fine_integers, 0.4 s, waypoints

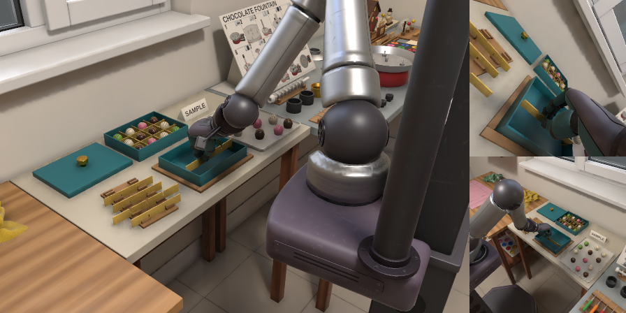R 459 -133 803, 10 -26 -96, 98 -15 14, 0, tips 15 42 123, 23 52 125, 6 53 124, -10 38 59, -21 38 54. Camera -114 718 1430, 42 -74 -52, -86 -50 2
45866,-13302,80323,21967,18580,-1350,0,1496,4196,12309,2326,5174,12517,644,5277,12426,-995,3820,5874,-2071,3817,5390

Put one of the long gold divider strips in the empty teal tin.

45903,-13337,79081,21966,18569,-1353,0,2155,7969,9922,1792,2980,11338,433,3465,11314,-1018,3785,5850,-2013,3910,5375
